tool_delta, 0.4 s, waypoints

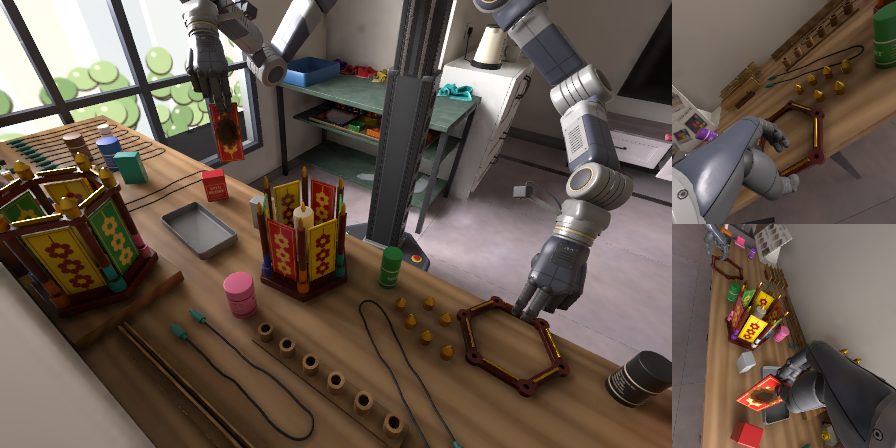R -238 255 700, 0 100 0, 30 0 -95, 0, tips 15 39 123, 23 50 125, 6 51 125, -10 43 56, -22 42 51. L 378 480 365, -1 100 0, 57 1 82, 42, tips 15 -18 124, 23 -75 125, 7 -75 125, -10 -40 66, -21 -39 60. Base. Camera 1307, 3 64 77, 100 -4 0

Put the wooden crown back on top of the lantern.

R500500500t508549464i490467477m497473480r500500500l501499501 L496504530500500503474t500486500i500512500m500514500r500500500l500500500 B500500500
